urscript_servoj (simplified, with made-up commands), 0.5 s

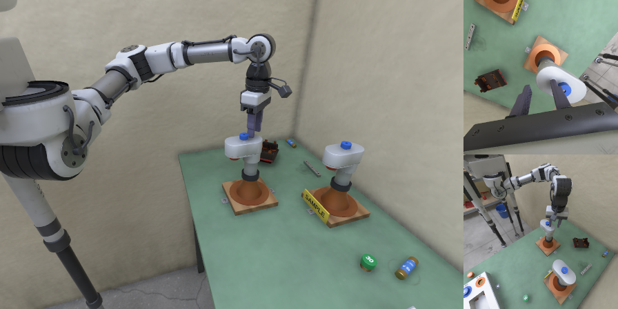R joints -62 104 79 103 -106 -98 10, 716 76 241, -1 0 -100, -80 -60 0, 39. Torso joints 687. Base. Camera 398 -452 519, 36 78 -51, 91 -41 2
servoj([-1.0859, 1.8101, 1.3808, 1.7913, -1.8490, -1.7057, 0.1758])
rq_move(165)
set_torso([0.687])
set_base([0.000, 0.000, 0.0000])

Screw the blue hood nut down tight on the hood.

servoj([-1.1299, 1.8034, 1.3446, 1.9119, -1.8740, -1.7023, 0.0936])
rq_move(163)
set_base([0.000, 0.000, -0.0008])
